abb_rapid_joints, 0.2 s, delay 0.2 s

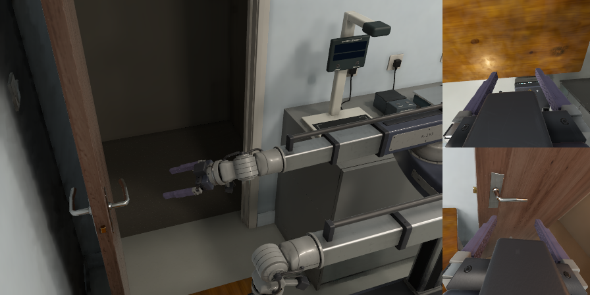R joints -2 139 134 -52 -40 44, 910 -265 1070, 78 -49 -39, -42 -87 24, 80. L joints 0 162 180 0 -90 0, 793 170 926, 0 0 -100, 0 -100 0, 80. Torso joints 675. Camera 1069 685 1846, -26 -78 -56, -95 32 0
T_ROB_R: MoveAbsJ [-1.7,139.2,134.1,-52.3,-40.1,44.3], vmax, fine, tool0;
T_ROB_R: g_MoveTo 80.0;
T_ROB_L: MoveAbsJ [0.0,162.2,180.3,0.0,-90.0,0.0], vmax, fine, tool0;
T_ROB_L: g_MoveTo 80.0;
Set_torso [675.2];

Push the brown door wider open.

Stop;
